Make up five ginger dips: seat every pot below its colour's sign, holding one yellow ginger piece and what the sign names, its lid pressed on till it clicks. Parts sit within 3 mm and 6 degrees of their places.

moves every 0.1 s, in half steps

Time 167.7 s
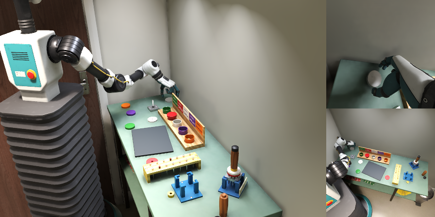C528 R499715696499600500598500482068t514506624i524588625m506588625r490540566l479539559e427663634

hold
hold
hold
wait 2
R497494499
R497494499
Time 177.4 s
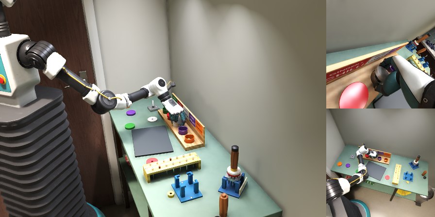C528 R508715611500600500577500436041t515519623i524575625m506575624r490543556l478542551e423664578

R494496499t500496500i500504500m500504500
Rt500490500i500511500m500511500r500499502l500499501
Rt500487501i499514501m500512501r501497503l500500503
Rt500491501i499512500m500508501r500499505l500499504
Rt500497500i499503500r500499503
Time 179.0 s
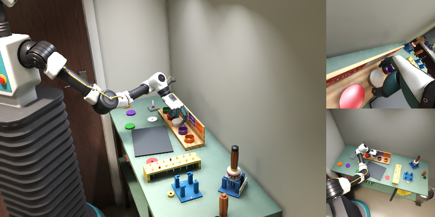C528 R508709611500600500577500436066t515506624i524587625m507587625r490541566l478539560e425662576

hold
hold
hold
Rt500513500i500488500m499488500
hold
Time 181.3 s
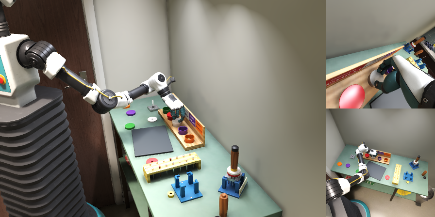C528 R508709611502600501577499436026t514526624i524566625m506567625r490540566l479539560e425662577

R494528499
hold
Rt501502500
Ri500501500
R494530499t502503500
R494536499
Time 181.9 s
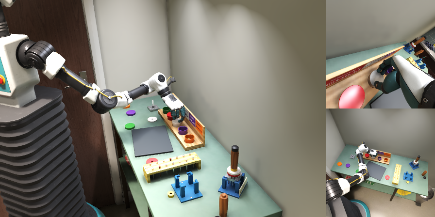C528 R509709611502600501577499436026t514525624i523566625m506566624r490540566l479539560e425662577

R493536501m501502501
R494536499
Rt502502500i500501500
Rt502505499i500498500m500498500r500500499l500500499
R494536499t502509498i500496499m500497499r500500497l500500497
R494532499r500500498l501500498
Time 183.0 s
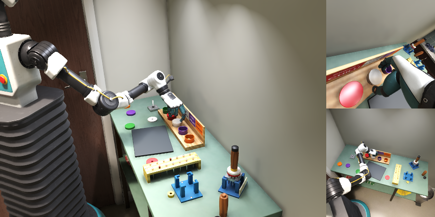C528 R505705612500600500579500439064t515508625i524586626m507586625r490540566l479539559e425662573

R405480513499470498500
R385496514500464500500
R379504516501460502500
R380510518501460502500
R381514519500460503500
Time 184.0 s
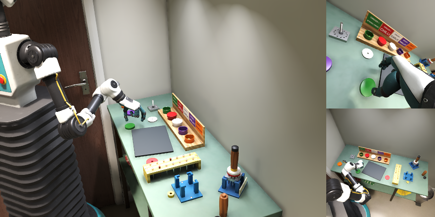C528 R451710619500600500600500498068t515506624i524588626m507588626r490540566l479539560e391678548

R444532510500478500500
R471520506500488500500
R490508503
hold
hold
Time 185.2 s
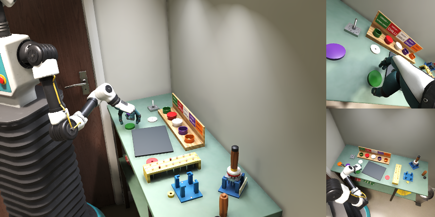C528 R444715620500600500600500509068t515506624i524588626m507588626r490540566l479539560e381681548

hold
R500516503t500506500i500496500m500495500
R500532503498500501500
R500530503i500496500m500495500
R500516503500500500500t500504500i500496500m500495500
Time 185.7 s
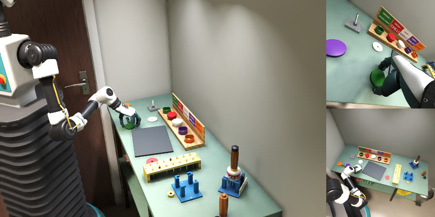C528 R444720621500600500600500509057t515511624i524584626m507583626r490540566l479539560e380681549

Rt500504500i500496500m500495500
Rt500504500i500495500m500495500
Rt500499500i500495500m500498500
Ri500499500m499500500
Rt501512499i499495499m500494499r500500499l500500499
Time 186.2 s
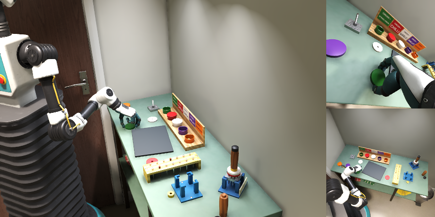C528 R444721621500600500600500509053t515512624i524579626m506580625r490540566l479539560e380681549

Rt502526495i499490498m500488497r500500497l500500497
Rt503535491i499485497m500484495l501500497
Rt502533492m499485496r500500497
Rt502533491i498482497m499483496r500500497l501501497
hold
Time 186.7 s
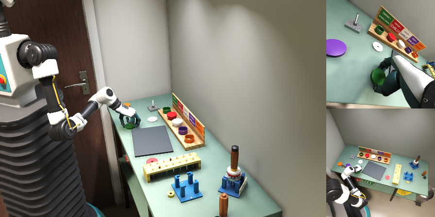C528 R444721621500600500600500508048t516516624i524578625m506578625r490540561l479540555e380681549

Rr500500497l500500498
R498494501r500500497l500500498
R498482501
R510468510500506500500
R532458520500516500500t502533491r499501498l500501499
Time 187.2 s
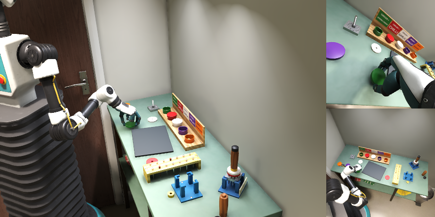C528 R445717621500600500600500506048t515516624i524578625m505578625r491540558l479540553e381681549

R559456537500526500500
R582460550500534500500
R595466559500538500500r500502499l500501499
R601470560500538500500
R601472560499538498500
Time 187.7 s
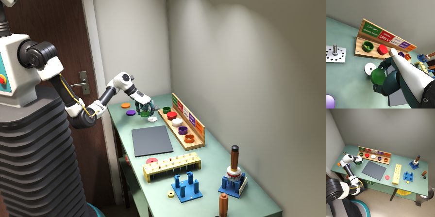C528 R467709634499600500597501476048t515516624i524578625m505578625r490542556l478542551e398680572

R601474560499538498500
R596478558499538498500
R589486552499534498500
R579492546499530498500
R562504538502524499500
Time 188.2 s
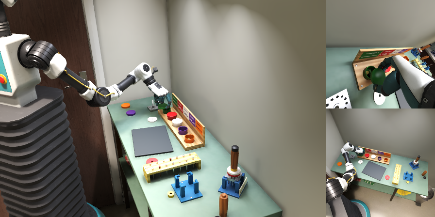C528 R490706647499600499586501448048t515516624i524578625m505578625r490542556l478542551e411667601

R543510527502520499500
R520512512
R505502503
R497498500500500497500
hold
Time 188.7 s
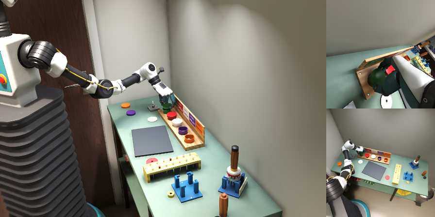C528 R495708650500600500582500442048t515516624i524578625m505578625r490542556l478542551e414660610

hold
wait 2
R497494497
R496494495
hold
hold
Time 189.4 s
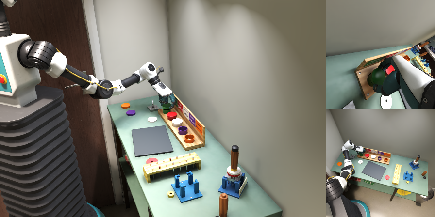C528 R495708650500600500582500443048t515516624i524578625m505578625r490542556l478542551e414661609

hold
R494500499t501533491m501483495r500501499
R492504499
R492510499
R496510498
R496512498
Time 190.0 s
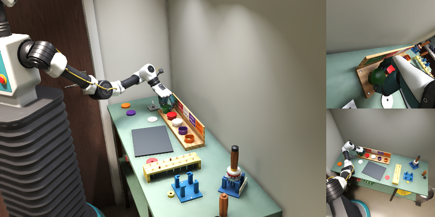C528 R494710650500600500582500443048t513516624i524578625m507578625r490543556l478542551e413661609

R497510500
R497506500
hold
Rt504533491
hold
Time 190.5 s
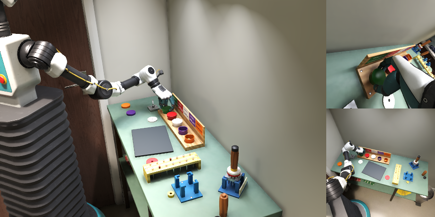C528 R494712650500600500582500443048t514516624i524578625m507578625r490543556l478542551e413661610

hold
R496496498t502517497i499491499m500491498
R496494498t499500500i500499500m500499500
R496492498t499498500i500502500m500502500
R497488497t499497500i500504500m500504500
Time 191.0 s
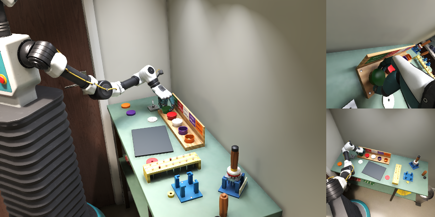C528 R494711650500600500582500443052t513513624i524580625m507580625r490543556l478542551e413662609

R500478497t500494500i500507500m500507500r500499502l500499501
R502472496t501495500i499506500r500496503l501497503
R502476496t502498500i499501500m500501500r500499505l501498505
Rt501501500r500499504
Rt501502500i500498500r500501505l500500502
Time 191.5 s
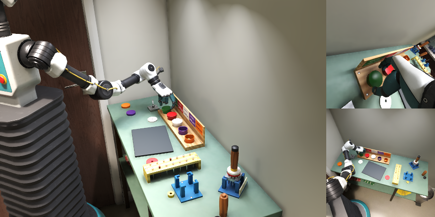C528 R495708649500600500582500443060t515509624i524584625m507584625r490541561l479539556e414661609

Rl500500502
Rr500500503
R496496501t500512500i500488500m500488500r500499503l500500503
R497496503
Rt500511500i500488500m499488500
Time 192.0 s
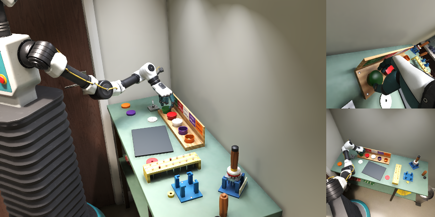C528 R494708650500600500582500443039t515520624i524573625m507573625r490540566l478539559e414661609

Rt500509500
Rt500502500i500495500m500495500
Rt500503500
R497498500t500502499
Rt501508498i500496499m500496499r500500498l501500499
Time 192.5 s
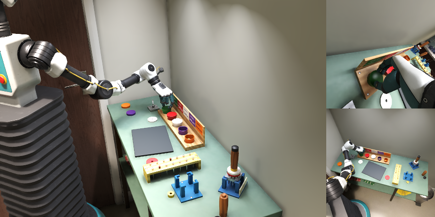C528 R495708650500600500582500443026t515526624i524567625m507567625r490540566l478539559e414661609

R497500500t500502500i500499500m500499500r499500500l501500500
R499504498t500504499i500497499m500497499r500500499l500500499
R497510497t499497501i500502500m500502500r500500501l500500501
R496514498
R496522498t500497501i500503501
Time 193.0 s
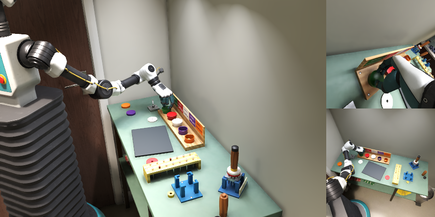C528 R495709650501600500582500443021t515529623i523565625m506566624r490540566l479539559e414661609

R496530498m500502501
R496534498t500496501
Rt500496502i501504502m500503502
R495534497t501495502i501504501
Rt501495502i501505501
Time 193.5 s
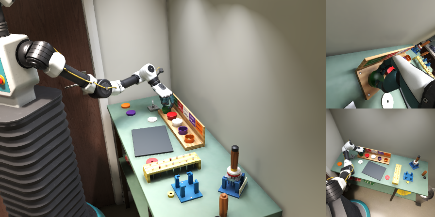C528 R495709650501600501582500443021t514529624i523565625m506566625r490540566l479539560e414660610

Rt501494502
R496532498t501488502i501511501m500509502
R494514499t502473500i501523500m500524500
R493494498t502465499i501528499m500527500
R487478500t502464498i500516499m500526499
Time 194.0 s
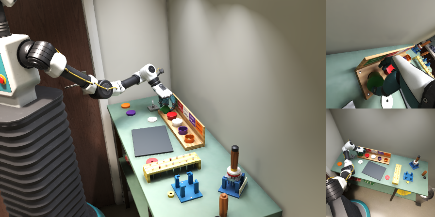C528 R495709649499600500582501443073t516502624i525590625m506589625r490540566l479539560e414661609

R480460504t500490499i499502500m500505500
R449466508499502498500t499506500m500496500
R422480512500504500500t499511501i499496500
R405494516500504500500t499508501i500498500m500496500
R400504520500504500500
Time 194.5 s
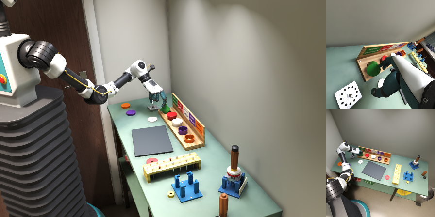C528 R479704652501600500580499441070t515505624i524591625m506588625r490540566l479539560e407667608

R397512519500506500500
R393522520500504503500i500493501
R394530522499504506500i500491501
R401520521500504503500i500497500
R401522518501504502500i501500500
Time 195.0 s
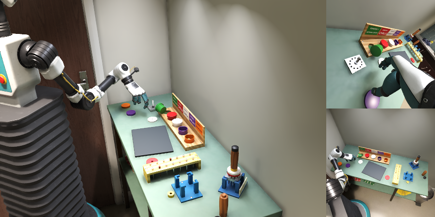C528 R454709658500600500578500437067t515506625i524586625m506588625r490540566l479539560e389674609

R409524515500504500500i500501500
R431526510
R457528507500502500500
R480518504
hold
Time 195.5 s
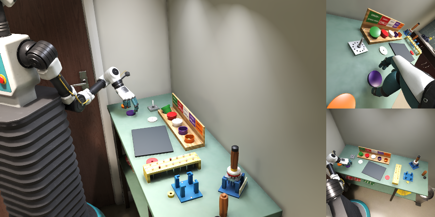C528 R441715660500600500577500436067t515506625i523587625m506588625r490540566l479539560e377676610

hold
hold
hold
hold
R499500498t500499500i500499500m500499500
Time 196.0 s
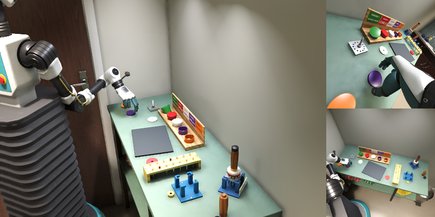C528 R441715660500600500577500436067t515506625i523587625m506588625r490540566l479539560e377676610

R499516498t500503500i500495500m500495500
R499530498
R497528497i500495500m500495500
R499514498t500503500i500495500m500495500
Rt500503500i500495500m500495500
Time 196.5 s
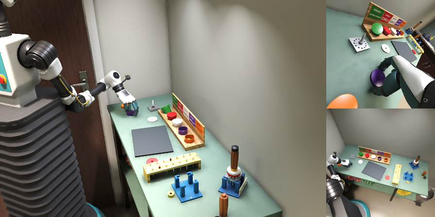C528 R442721659500600500577500436058t515509625i523581625m506581625r490540566l479539560e377677609

R497498500i500495500m500495500
Rt500504500i500495500m500495500
Ri500495500m500495500
Rt500499500i500501500m500498500
Rt501511499i500495499m500495499r500500499l500500499
Rt502525496i499489498m500490497r500500497l501500497
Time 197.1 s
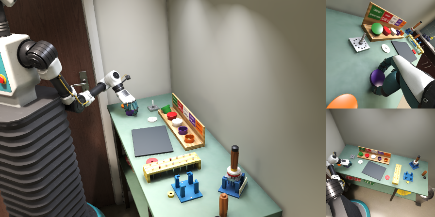C528 R442721659500600500577500436051t515510625i524576625m506576625r490540566l479539559e377677609

Rt502535492i498484496m500485495
Rt502533493r500500497l501501497
Rt502534492i498481496m500482495r500500497l501500497
Rr500500497l500500498
R497492500r500500497l500500498
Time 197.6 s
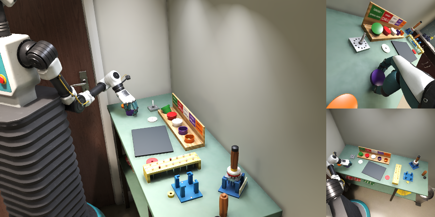C528 R442721659500600500577500436048t516512625i524574625m506575625r490540561l479539555e377677609

R497482500
R506472492r500501497l500501498
R524466478
R544466456
R563468438r499501498l500501499
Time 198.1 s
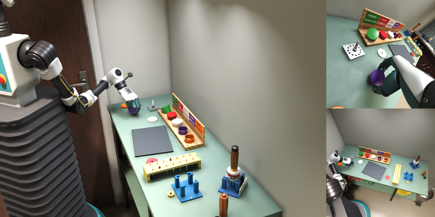C528 R448714654500600500577500436048t515512625i524574625m506575625r490541558l479540552e381678606

R576472428
R579476423498502501500
R577480424r500502499l500501499
R576482425500500500500
R579482426
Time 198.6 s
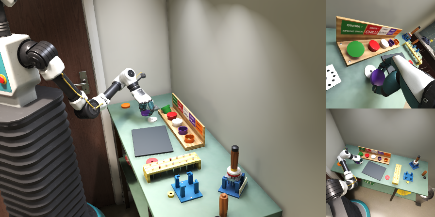C528 R468710635499600500576500436048t515512625i524574625m506575625r490543556l478542551e398678591

R579482426
R579482423
R577484424
R579484423
R580486424
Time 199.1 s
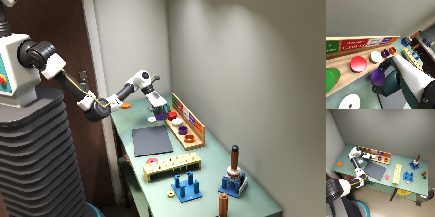C528 R487707617499600500577501436048t515512625i524574625m506575625r490543556l478542551e415670572

R580488424
R579490426
R576490425
R576494425
R566500436
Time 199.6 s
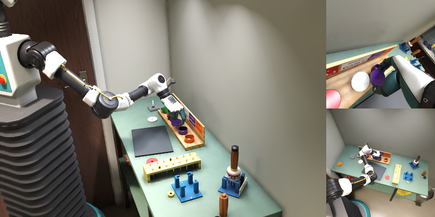C528 R509706597499600500576501436048t515512625i524574625m506575625r490543556l478542551e428657559

R549510452
R527510473
R511504488
R500498497
hold
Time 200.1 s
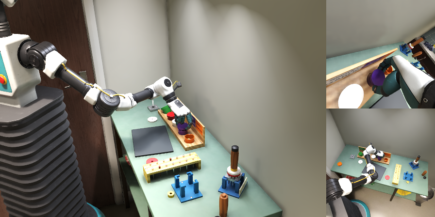C528 R515708591500600500576500436048t515512625i524574625m506575625r490543556l478542551e430655558

hold
hold
hold
R497498503
hold
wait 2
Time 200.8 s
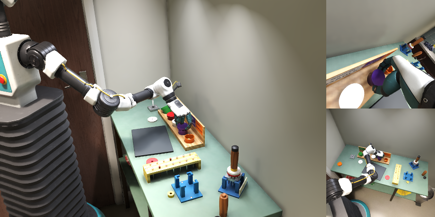C528 R514708592500600500576500436048t515512625i524574625m506575625r490543556l478542551e430655558

R500500500
R500504500
R500508500
R497508500
R497510500
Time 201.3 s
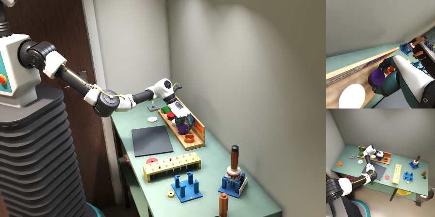C528 R515710591500600500576500436048t515512625i524574625m506575625r490543556l478542551e429656559

R497510500
R497506500
hold
hold
Rt500518498i499491499m500491498
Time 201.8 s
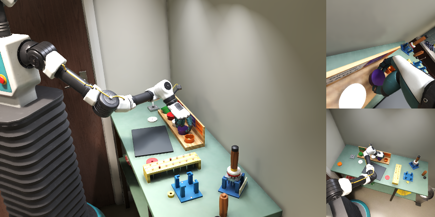C528 R515712591500600500576500436048t515512625i524574625m506575625r490543556l478542551e429657560

R497496500t500499500i500499500m500499500
R497494500t500498500i500502500m500502500
R496490501t500497500i500504500m500504500
R497480503t500496500i500509500m500509500r500499502l500499501
R497472503t500498500r500497503l501497503
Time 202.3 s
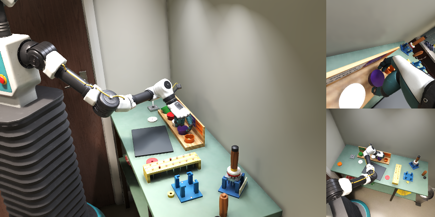C528 R515710592500600500576500436060t515507625i524581626m506582625r490542557l478541551e429656559

R497476503t500501500i500504500m500504500r500498506l500499504
Rt500503500r500499504l500500505
Rt500503500l501499504
Rr500500502l501499504
Rr500500502l501499503
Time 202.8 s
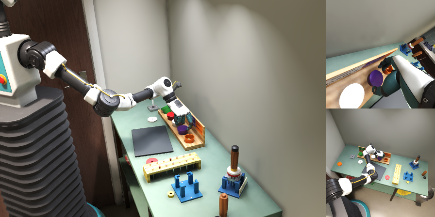C528 R514708592500600500576500436059t515509625i524583626m506584625r490540563l479539558e430655558

Rt500511500i499488500m500488500r500500504
R499494498
Rt500511500i500488500m500488500
Rt500510500
Rt500503500i500495500m500495500
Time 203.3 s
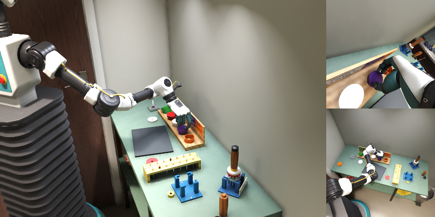C528 R515708592500600500576500436031t515524625i524569626m506569626r490540566l479539559e430655558

Rt500504500
R497498500t500504499i500496499m500497499
R497500500t500501500i500499500m500499500
R497502500t500501500
R497504503i500501500
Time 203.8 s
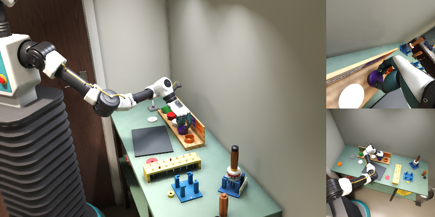C528 R515708591500600500576500436025t515526625i524566626m506567625r490540566l479539559e430655558

R498508501
R497516500
R497524500
R496532501t500501500m500501500
R496536501
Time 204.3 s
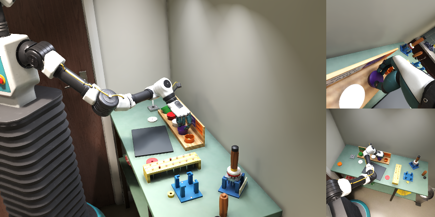C528 R515709592501600500577499436025t515526624i523566625m506566625r490540566l479539559e429656560

Ri500502501
Rt501501500m500501501
Rm500501501
hold
R494532499t502494501i501509501m500509501
R493514498t503480500i501521500m500520500
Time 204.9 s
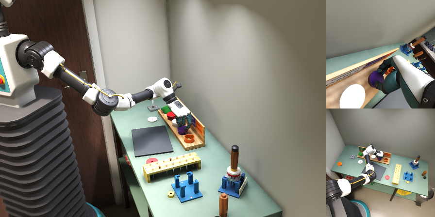C528 R515709592501600501577500436027t514526624i523567625m506569625r490540566l479539559e429656561

R493494501t503474500i500526500m500529499
R488478507498496501500t503472499i500527498m500526498
R480462519499488498500t500490499i500507499m500507500
R456466541499476498500t499502500i500498500m500495501
R440476559499466498500t498506501i500494501
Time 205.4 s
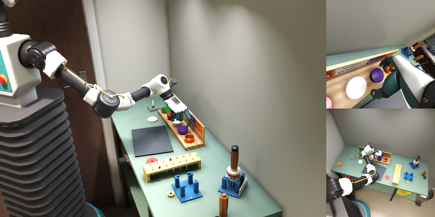C528 R510705597500600500583500445074t516502624i524591625m506591625r490540566l479539559e430654555

R433488570500462500500
R434496574500460500500
R435500576501458502500t500501500
R434500574500458500500t500501500
R434500572500460500500
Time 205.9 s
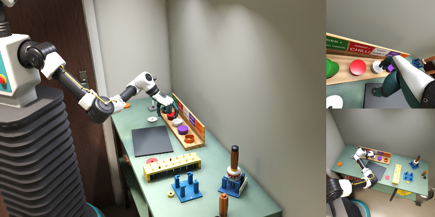C528 R493704615500600500597500477068t515506624i523588625m506588625r490540566l479539559e423661554

R433502573500460500500
R434502574501460502500
R434504574501460502500
R434504574500460500500
R434504574500460500500
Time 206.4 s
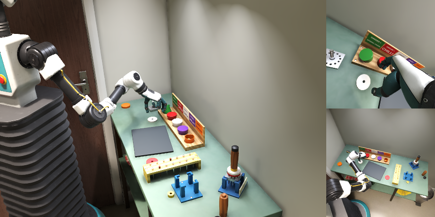C528 R477706634500600499599500512068t515506624i523588625m506588625r490540566l479539559e412672562

R434504574500460500500
R433504573500460500500
R433504573502458499500
R433504573501458502500
R434506572501460502500
